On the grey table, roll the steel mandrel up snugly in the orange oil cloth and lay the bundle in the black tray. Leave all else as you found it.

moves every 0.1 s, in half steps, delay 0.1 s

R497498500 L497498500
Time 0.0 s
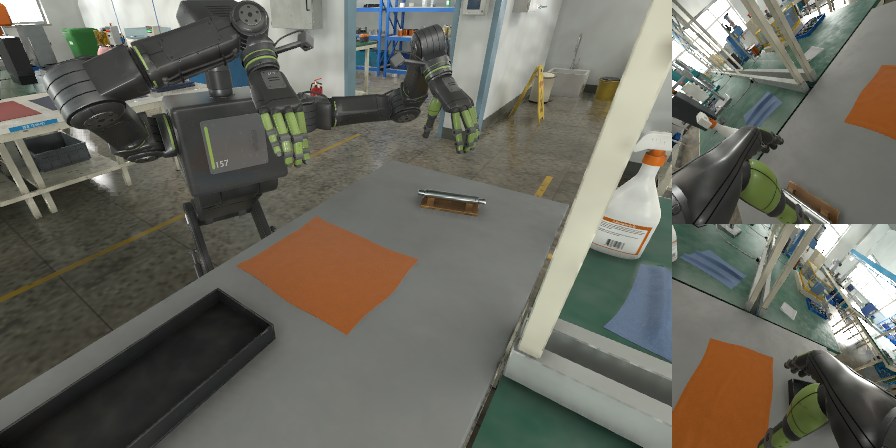C532 R478559411500600500550501413096t515488623i521606624m504606625r487607622l472604602e399531400 L562570453500600499450500587096t515512623i521394624m504394625r487393622l472396602e551569534

R497494500 L498492501
R497482502e501482502 L498480501e500484503
R497464502e501466502 L496464501e500466503
R496450501e501456502 L496450501e500458497
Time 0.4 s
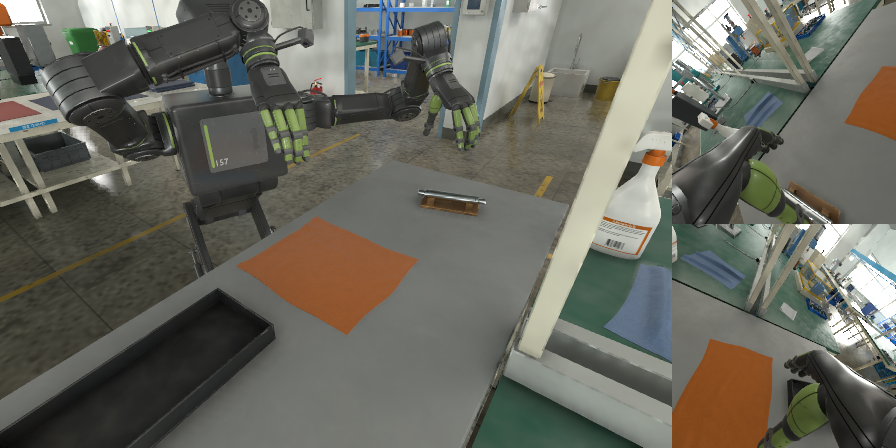C532 R478555412499600500550501413096t515488623i521606624m504606625r487607622l472604602e399527401 L562566453499600499450500587096t515512623i521394624m504394625r487393622l472396602e551565533

R497446500e502454503 L496446501e501458494
R498454501e504456502 L497452500e500458500
R497458502e503460500 L498456501e500458503
R496458501e502460499 L498458501e500460503
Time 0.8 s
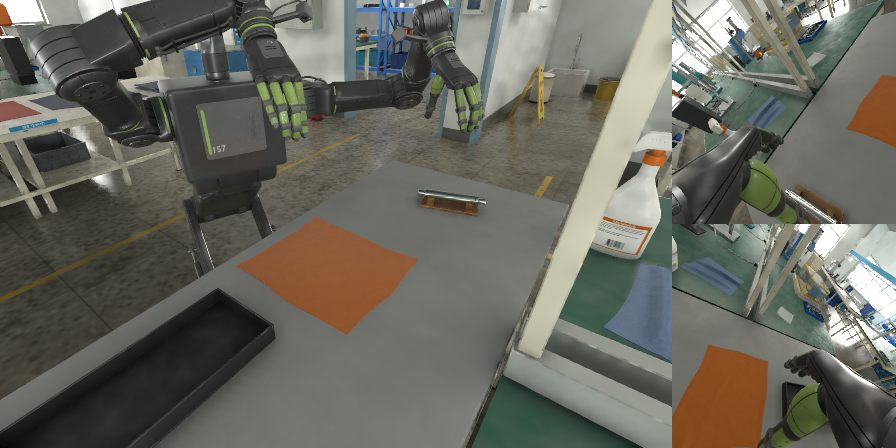C532 R478546412499600500550501413096t515488623i521606624m504606625r487607622l472604602e399520401 L562557453499600499450500587096t515512623i521394624m504394625r487393622l472396602e551558533

R497456500e500458500 L497454502e500458500
R497458500e501458502 L496456501e500460503
R497466502e502462499 L497464500e499462506
R497478502e502472496 L497478500e498472511
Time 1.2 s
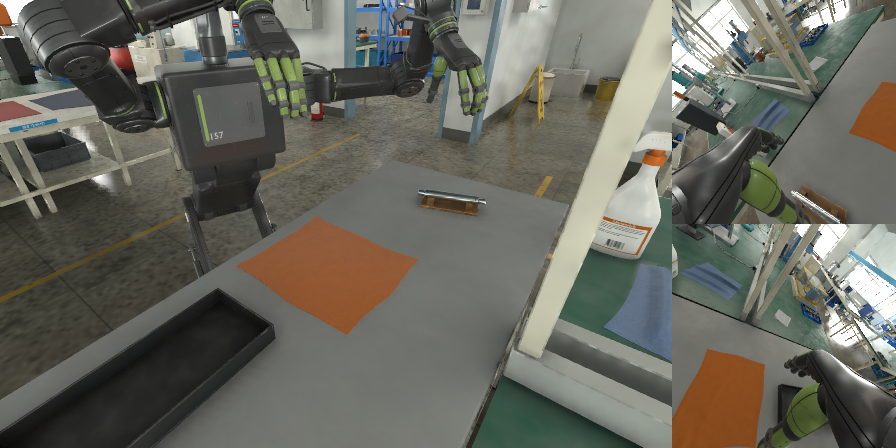C532 R478537411499600500550501413096t515488623i521606624m504606625r487607622l472604602e399511401 L562548453499600499450500587096t515512623i521394624m504394625r487393622l472396602e551549533

hold
L497498502
hold
hold
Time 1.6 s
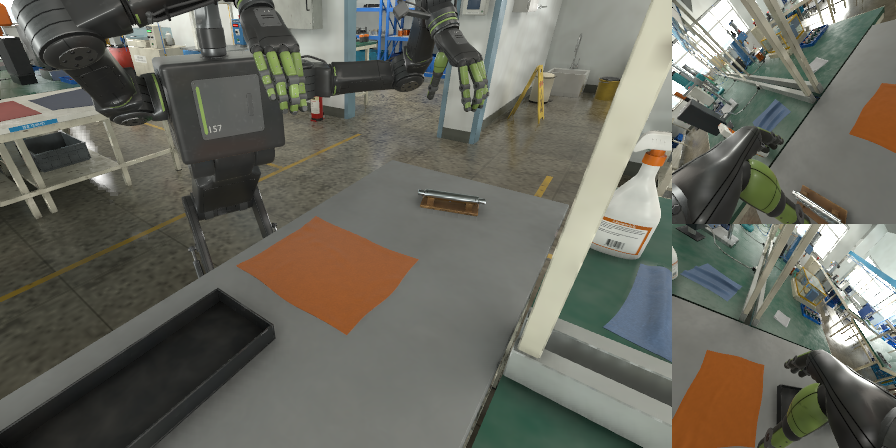C532 R478536411499600500550501413096t515488623i521606624m504606625r487607622l472604602e399507400 L562547453499600499450500587096t515512623i521394624m504394625r487393622l472396602e551546534

hold
L498500501500494500500r500501500
L500506503500488500500t500499500r500502500l500501501
L502516506500478500500t500493502i500503501m500502500r500502500
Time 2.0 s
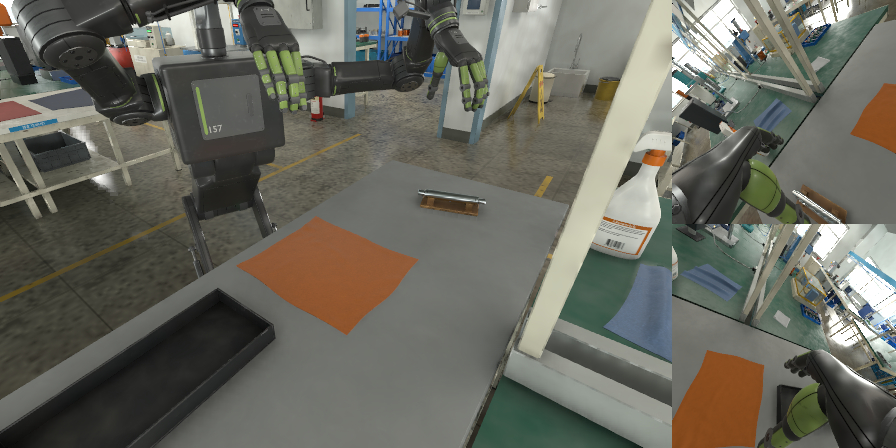C532 R478535412499600500550501413096t515488623i521606624m504606625r487607622l472604602e399507400 L563547454499600499446500584096t515512623i521394624m504394625r488394622l472396602e551546534

L503520508500468500500t500497501i500504501m500504500r500503500l500502501
L506524508499464498500t500491502m500502500
L506526508500462497500t500499500i500503500m500504500r500503500l500502501
L506526508502460499500t500495501i500503501m500501500l500502501
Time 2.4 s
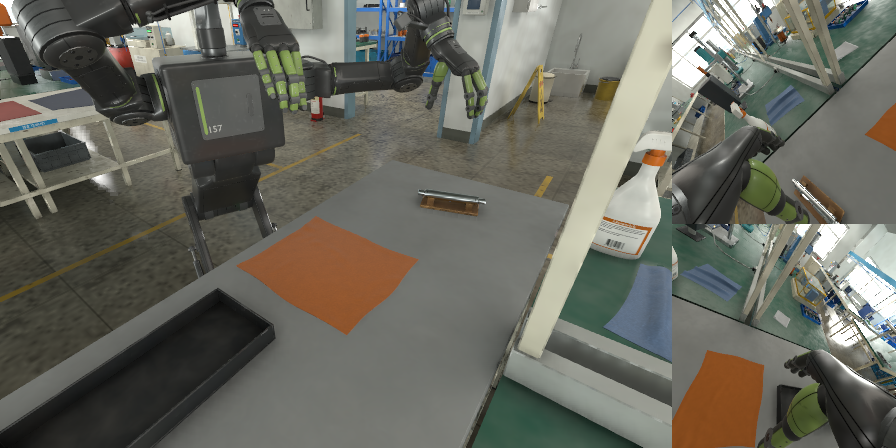C532 R478535412499600500550501413096t515488623i521606624m504606625r487607622l472604602e399507400 L564553455500600499427501568091t515504625i521399625m504397625r488397622l472398604e550547536

L505524507500460500500t500501499i500503500m500504500r500504500l500501500
L503526508500462500500t500493501i500504501m500502500r500503500l500502501
L504526509500462500500t500499499i500503499m500505500r500504500l500499500
L506526508500462500500t500495500i500502500m500502500l500503502
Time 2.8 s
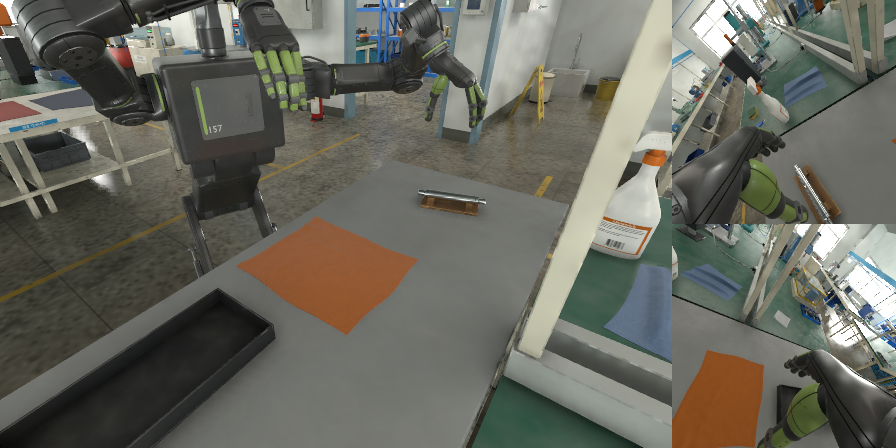C532 R478535412499600500550501413096t515488623i521606624m504606625r487607622l472604602e399507400 L566559457500600499410500543083t515501625i521404626m504401625r488401622l472400604e551548535

L506526508500462500500t500486501i500506501m500505500r500503500l500504502
L506526508502462499500t500497500i500502500m500502500
L506526508502462499500t500491500i500506500m500504500r500504500l500504502
L506526508500462500500t500503499i500498499m500501500r500503500
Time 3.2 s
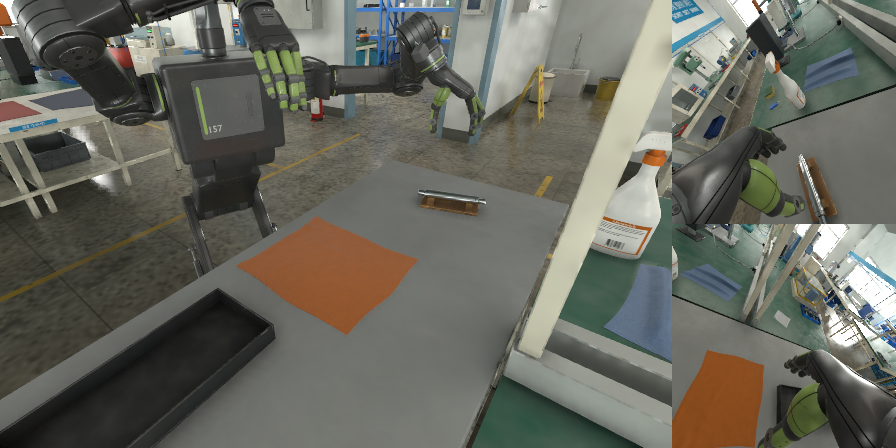C532 R478535412499600500550501413096t515488623i521606624m504606625r487607622l472604602e399507400 L568565458500600499402500520073t515494625i521408626m504404625r488404622l472404606e551549533

L506526508500460500500t500491499i500503500m500505500r500504500l501503501e503492490
Re504500502 L506526508500460500500t500502500i500500499m500501500e501472494
Re503502500 L504524509500462500500t500494500i500505500m500503500r500503500l500503501e500464497
L504526509502462499500t500506500i500501500m500503500l500502501e499468496
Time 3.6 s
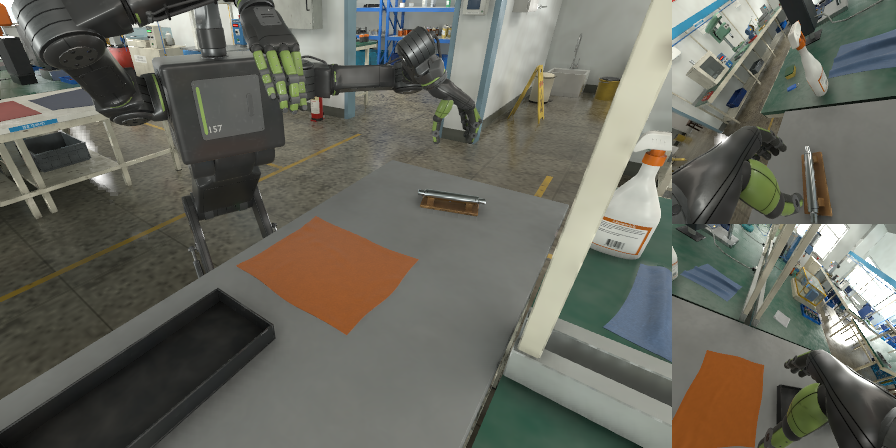C532 R478535412499600500550501413096t515488623i521606624m504606625r487607622l472604602e399507400 L570572460500600499401500487066t515490625i521410625m504408625r488409621l473407608e551546530

L506526508502462499500t500503499i500503500m500505500r500504500l500503501e499466488
L506526508500462500500t500499499i500502500m500501500r500503500e499470488
L506526508500462500500t500499500i500503500m500504500r500504500l500503501e499474481
L506526508500460500500t500491500i500504500e499476481
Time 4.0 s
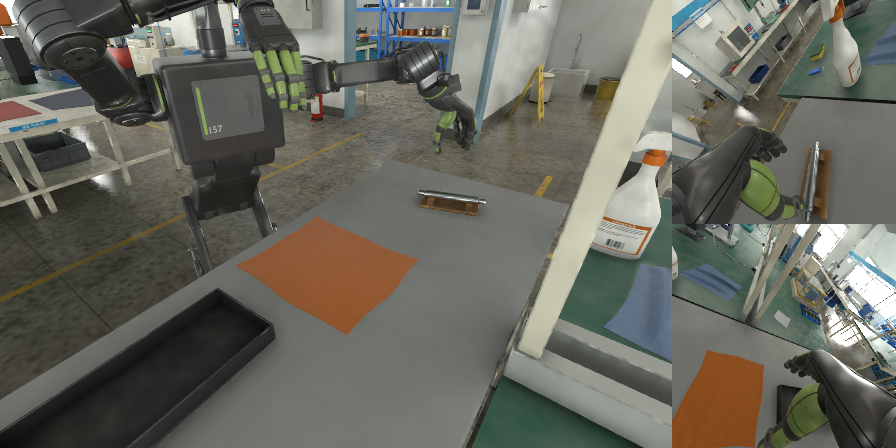C532 R478535412499600500550501413096t515488623i521606624m504606625r487607622l472604602e399507400 L571578462500600500409500459063t515490624i521413626m504412625r488413621l473411609e551539527

L506526508500460500500t500499500m500505500r500503500l500503500e499482478
L506526508500462500500t500495500m500501500l500503500e499486478
L504526509502462499500t500489499i500506500m500503500r500504500l500503500e499490478
L504526509500462500500t500498500i500502500m500501500l500502500e499494478
